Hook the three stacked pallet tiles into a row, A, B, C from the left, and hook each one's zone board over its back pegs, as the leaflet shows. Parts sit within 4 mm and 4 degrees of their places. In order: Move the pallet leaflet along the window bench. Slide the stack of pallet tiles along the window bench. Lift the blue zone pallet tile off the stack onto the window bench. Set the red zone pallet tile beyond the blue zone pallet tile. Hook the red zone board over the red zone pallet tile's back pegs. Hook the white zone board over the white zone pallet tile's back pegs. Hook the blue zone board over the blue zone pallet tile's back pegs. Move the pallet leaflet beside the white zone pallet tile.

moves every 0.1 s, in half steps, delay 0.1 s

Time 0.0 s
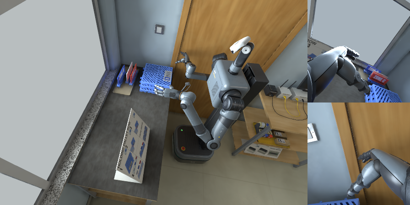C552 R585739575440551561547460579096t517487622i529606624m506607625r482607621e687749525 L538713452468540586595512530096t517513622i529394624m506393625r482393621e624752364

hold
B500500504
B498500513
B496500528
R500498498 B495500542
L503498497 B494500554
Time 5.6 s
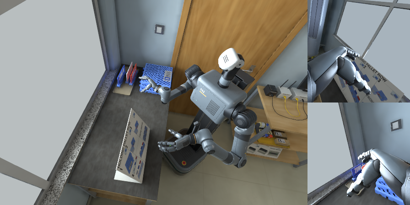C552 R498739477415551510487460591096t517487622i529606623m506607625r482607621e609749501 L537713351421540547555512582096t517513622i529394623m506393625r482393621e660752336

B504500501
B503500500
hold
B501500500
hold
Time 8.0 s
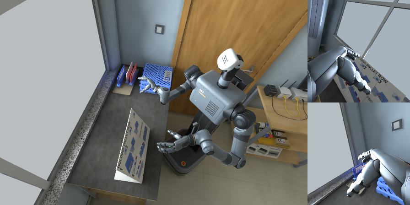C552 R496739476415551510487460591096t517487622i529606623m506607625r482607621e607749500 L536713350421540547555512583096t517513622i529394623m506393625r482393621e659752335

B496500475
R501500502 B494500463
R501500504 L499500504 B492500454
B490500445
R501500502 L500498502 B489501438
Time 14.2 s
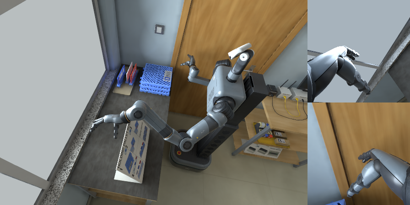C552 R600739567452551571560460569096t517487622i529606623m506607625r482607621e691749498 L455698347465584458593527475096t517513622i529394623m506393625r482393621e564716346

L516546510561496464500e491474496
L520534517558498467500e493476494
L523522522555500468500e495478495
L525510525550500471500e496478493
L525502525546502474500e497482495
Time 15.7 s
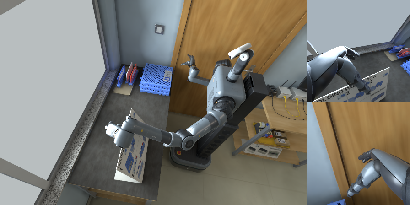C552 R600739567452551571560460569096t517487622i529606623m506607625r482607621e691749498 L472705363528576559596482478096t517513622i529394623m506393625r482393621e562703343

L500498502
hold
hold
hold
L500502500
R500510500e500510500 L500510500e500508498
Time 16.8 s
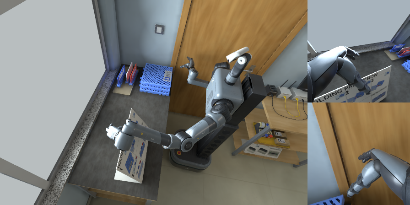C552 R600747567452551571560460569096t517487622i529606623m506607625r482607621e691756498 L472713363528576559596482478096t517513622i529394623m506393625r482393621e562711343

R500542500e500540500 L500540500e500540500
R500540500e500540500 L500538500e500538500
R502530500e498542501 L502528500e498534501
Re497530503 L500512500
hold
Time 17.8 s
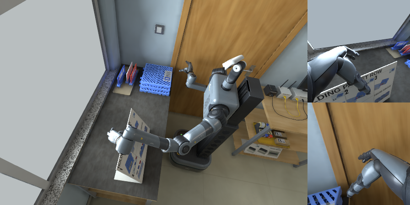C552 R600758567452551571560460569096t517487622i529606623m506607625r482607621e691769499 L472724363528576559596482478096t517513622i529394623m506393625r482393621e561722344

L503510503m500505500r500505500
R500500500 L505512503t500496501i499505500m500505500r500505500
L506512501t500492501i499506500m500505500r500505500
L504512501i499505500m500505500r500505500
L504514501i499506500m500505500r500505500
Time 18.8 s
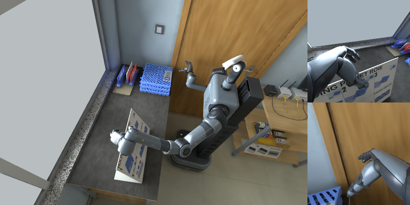C552 R600758567452551571560460569096t517487622i529606623m506607625r482607621e691769499 L474730364529576559596482477072t517498624i527412625m506409624r483409621e564728342

L506510501t500497500i499505500m500505500r500505500
L506510501t500497500i499505500m500505500r500505500
L504510499t500497500i500505500m500505500r500505500
L504510499t500497500i500505500m500505500r500505500
L504508499t500497500i500505500m500505500r500505500
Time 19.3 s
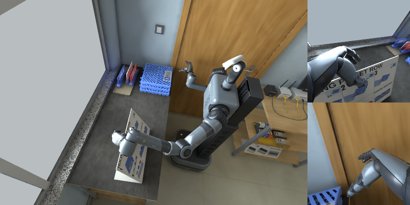C552 R600758567452551571560460569096t517487622i529606623m506607625r482607621e691769499 L475733364529576559596482477060t517494624i527420625m506417625r484417621e566730341

L504508501t500497500i500505500m500505500r500505500
L504508501t500496500i500505500m500505500r500505500
L504510499t500496500i500505500m500505500r500505500
L504508499t500496500i500505500m500505500r500505500
L504508499t500496500i500505500m500505500r500505500
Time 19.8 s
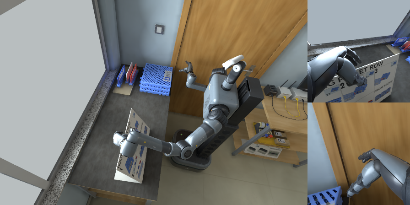C552 R600758567452551571560460569096t517487622i529606623m506607625r482607621e691769499 L477736364529576559596482477047t517489624i526427625m506425625r485425621e567732341

L504508499t500495500i500505500m500505500r500505500
L504510499t500495500i500505500m500505500r500505500
L504508499t500494500i500505500m500505500r500505500
L504508499t500494500i500505500m500505500r500505500
L504508501t500494500i500505500m500505500r500505500
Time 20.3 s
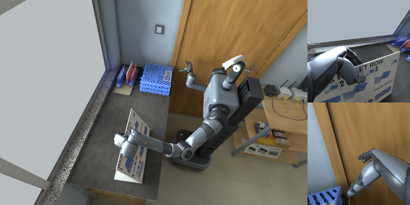C552 R600758567452551571560460569096t517487622i529606623m506607625r482607621e691769499 L478738364528576559596482477032t517482624i525435625m506432625r486433621e568734340

L504510501t500494500i500505500m500505500r500505500
L504510499t500494500i500505500m500505500r500505500
L504508499t500493500i500505500m500505500r500505500
L504508499t500493500i499505500m500505500r500505500
L506508500t500493500i499506500m500505500r500505500
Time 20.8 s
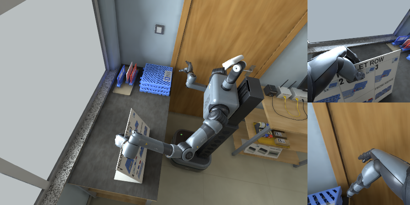C552 R600758567452551571560460569096t517487622i529606623m506607625r482607621e691769499 L479740363528576559596482477015t517473624i524443625m506440625r486440621e570736340

L504508499t500493500i499506500m500505500r500505500
L502506500t500493500i500501500m500505500r500505500
Lt500493500i500500499m500505500r500504500
Lt500494498i499507498m500501499r501506500
Lt501484494i499513496m500503498r500506500
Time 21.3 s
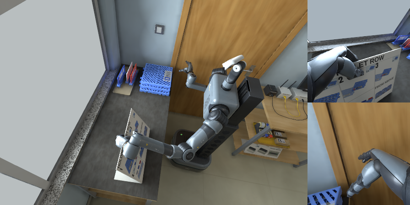C552 R600758567452551571560460569096t517487622i529606623m506607625r482607621e691769499 L480742363529576559596482477002t517465625i524445625m506448625r487448621e571737339

Lt502484493i499515495m500502498
L500500500t501486495i499513495
Lt502483493i499514494m500501499
Lt502480492i499515493m500502499
Lt502478491i499517493
Lt503475489i498519491m500503498
Lt503473488i498521491m500504498
Li498521490
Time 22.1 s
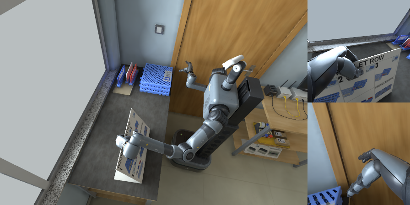C552 R600758567452551571560460569096t517487622i529606623m506607625r482607621e691769499 L480742363529576559596481477000t517462623i524447626m506450622r487453621e571737339

L502498500500502500500
L511492497t503474488
L524486496500500500500
L537480493
L546476491
L542470490500500500500
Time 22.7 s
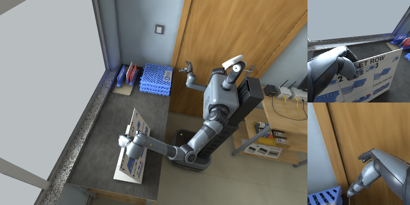C552 R600758567452551571560460569096t517487622i529606623m506607625r482607621e691769499 L485739362529576559596481478000t517462623i524447625m506450623r487453621e574739337

L532464489500498500500r500504497
L515466481500488500500
L499472471500478500500i499518491m500505497r501507496
L489480460500470500500
L488486456500466500500t505474488i499518492r500505497
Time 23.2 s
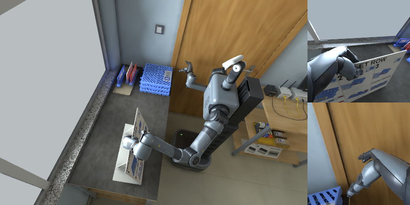C552 R600758567452551571560460569096t517487622i529606623m506607625r482607621e691769499 L490731357521576562598481489000t516463623i524449625m506450622r487452621e579739333

L491494454500464500500
L490496456500462500500
L493496455500462500500
L495498455500464500500
L492498457500464500500
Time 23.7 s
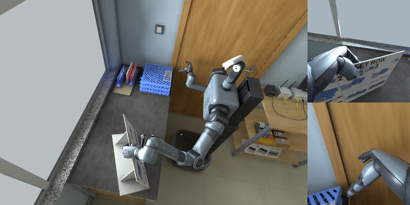C552 R600758567452551571560460569096t517487622i529606623m506607625r482607621e691769499 L486730344499576565595481523000t516463623i524449625m506450622r487452620e584741329

L492500457500464500500
L492498457498464500500
L492498457498464500500
L492496457500464500500
L492498457500462500500
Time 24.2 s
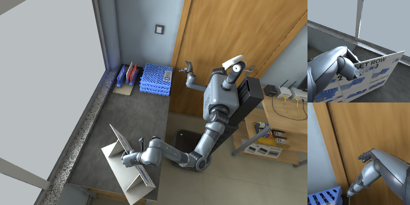C552 R600758567452551571560460569096t517487622i529606623m506607625r482607621e691769499 L483730332477576561582481554000t516463623i524449625m506450622r487452620e588742328

L492498457500462502500e510498492
L492498457498464501500
L492498457498464500500
L492498459500464500500
L490498458500462500500
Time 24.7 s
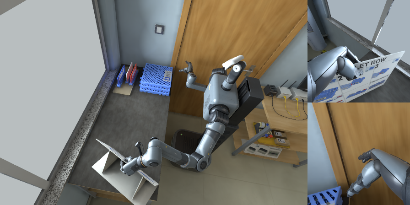C552 R600758567452551571560460569096t517487622i529606623m506607625r482607621e691769499 L480730320458576550559481579000t516463623i524449625m506450622r487452620e590742326

L492500459500464500500
L493508463500468500500
L493516469500474500500
L496522483498484500500
L500524494t506473488r500503498
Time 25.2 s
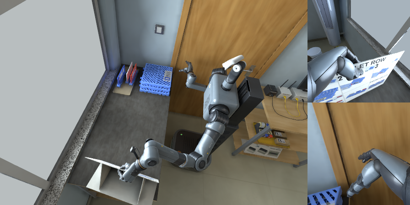C552 R600758567452551571560460569096t517487622i529606623m506607625r482607621e691769499 L477733309445576536534481592000t516463623i524449625m506450622r487452620e588741327

L500522492500500500500
L498518483
L496518474
L495522472
L493524469
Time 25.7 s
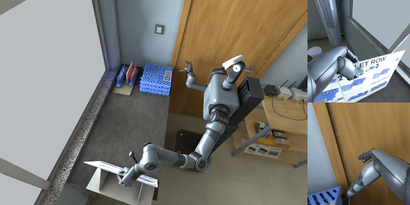C552 R600758567452551571560460569096t517487622i529606623m506607625r482607621e691769499 L476738305444575535533482592000t518462623i524448625m506450622r487452620e589743328

L493524469t504474488m500505497r500501499
L496522476i498520490
L498518485t503475489r500501500
hold
L500508500
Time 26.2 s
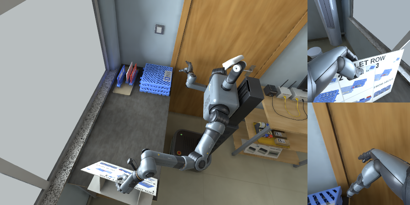C552 R600758567452551571560460569096t517487622i529606623m506607625r482607621e691769499 L474741298445575535533481592000t519461623i524447625m506450622r487452620e588742327

hold
Lt502476489m500506497
L500498500500500500500
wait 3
L500500502t501480492i498518492m500505498
Lt500491497i499508497m500502499
Lt500501500i500499500m500499500r500499500
Lt500501500i500499500
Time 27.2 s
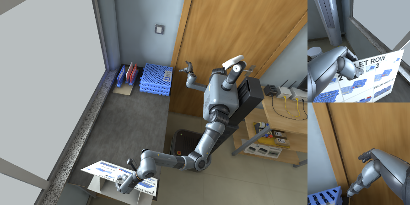C552 R600758567452551571560460569096t517487622i529606623m506607625r482607621e691769499 L474741298445575535533481592000t518462623i524447625m506450623r487453620e588742328

Lt500501500i500499500m500498500r500498500
L502500500t500502500i500499500m500498500r500497500
Lt500504500i500496499m500495500r500494500
Lt499510500i501487499m500489501r499484501
Lt499515501i502481498m500487501r498480501
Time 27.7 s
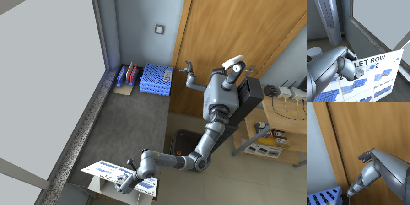C552 R600758567452551571560460569096t517487622i529606623m506607625r482607621e691769499 L474742298445576535533481592007t518466623i525441626m506444623r487447620e588742328

Lt499518500i502478497m500485501r498478501
Lt499519500i502480498m500484501r499486501
Lt499519500i501485500m500481501r499485501
Lt500518500i501489501m500482501r499485501
Lt500516500i501487501m500480500r499484500
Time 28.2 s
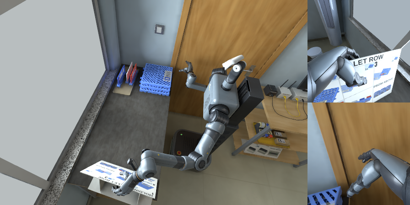C552 R600758567452551571560460569096t517487622i529606623m506607625r482607621e691769499 L474741298445576535533481592062t517493624i527412624m506418625r484418622e588742328

Lt501515499i501488501m500479500r498480499
Lt500512498i501490500m500483499r499486499
Lr499490499
Li500496499r500495499
Lm500499500
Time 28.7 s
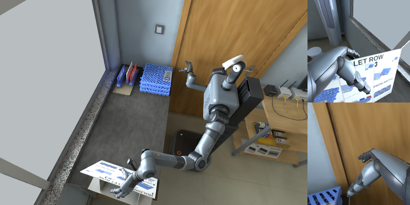C552 R600758567452551571560460569096t517487622i529606623m506607625r482607621e691769499 L474741298445576535533481592096t517512622i529396624m506393624r482396621e588742328

Lr500498500
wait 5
L507492496
L515482489
L525466482
L532454477
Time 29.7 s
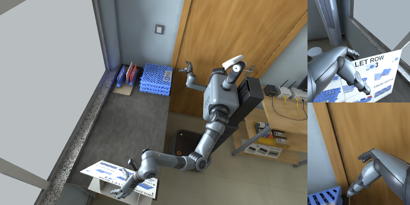C552 R600758567452551571560460569096t517487622i529606623m506607625r482607621e691769499 L476740297445576535533481592096t517513622i529394623m506393624r482393621e589741327

L535450482
L536454495
L536458528
L536466564
R498500501 L534474587500502498500e516518502
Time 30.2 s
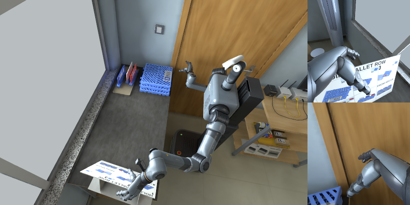C552 R600758567452551571560460569096t517487622i529606623m506607625r482607621e691769499 L485728296444575535533481593096t517513622i529394623m506393624r482393621e592740324

R493500504 L530480596503502497500e509516504
R486500507498498500500 L516494601507504496500e498516510
R477500509496496499500 L503506604511506497500r500503501e488516516
R469498509496496499500 L494514608514508495500
R467498510496496499500 L492516607516508496500r500503501
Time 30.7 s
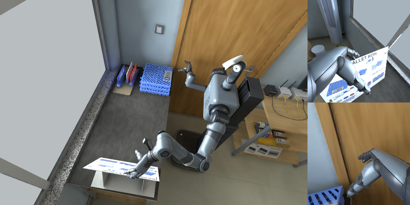C552 R597758568451552570559461571096t517487622i529606623m506607625r482607621e688771500 L492724321446575539535477591096t517513622i529394623m506393624r482391621e594745326

R468498513494496500500 L494522608516508494500r500504501
R468498511494496500500 L496530608518508494500
R467498508494494499500 L495538610520508493500e483524529
R465500508494494499500 L494548616523510489500r501511504
R465500510494494499500e475508518 L492554624528510488500r502519509
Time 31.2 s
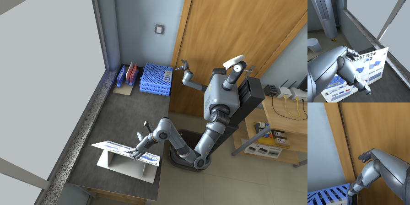C552 R589758571448556565556465575096t517487622i529606623m506607625r482607621e679775504 L493723348449572547539470587096t517513622i529394623m506393624r480375613e588747331

R466500512494494499500e477506519 L492558626533510490500r503529514e491526527
R479496509 L495516577523506498500r501508503e499504506
R496496499 L508500525r500501500
Lr500497499
R499500496 L501502494
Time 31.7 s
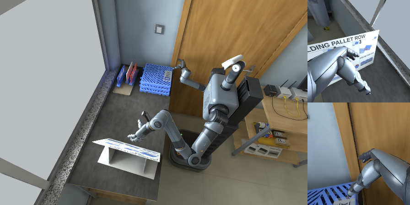C552 R583758573446558561553468578096t517487622i529606623m506607625r482607621e674776507 L492731372457568560542457580096t517513622i529394623m506393624r482396622e585750336

R496502501 L496504501
R488500505496498499500 L499508537506502500500
R481498510494494499500 L505510580511504497500
R475498510494494500500 L507514603514506495500
R472500512494494500500 L506516611513508497500
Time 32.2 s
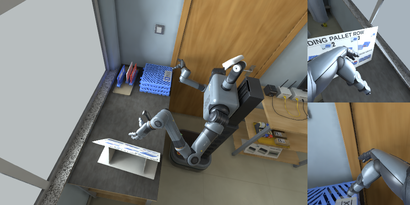C552 R580758573445560558551469580096t517487622i529606623m506607625r482607621e671777508 L493732379459565564543451576096t517513622i529394623m506393624r482394621e584752339

R472498512494494499500 L506516609513508497500e477512535
R473498510492494498500 L509516605514506495500e479510536
R473498510490492500500 L513516604514506495500e480514540
R472498512490490500500 L517514605513506497500e483516543
R472498512488488499500 L522516604511506499500
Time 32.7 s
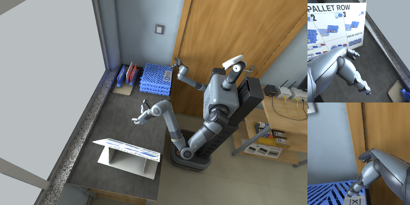C552 R573758576442564550546475585096t517487622i529606623m506607625r482607621e664778511 L496736409465558574545441567096t517513622i529394623m506393624r482394621e577755349

R472496512486488499500e476496521 L524516603509506498500
R472496512486486499500 L528516602509504498500
R472498512484484498500 L533514601509504498500
R472498512482484500500 L535516601507504498500
R472496512482484500500 L535516601507504498500e488506549
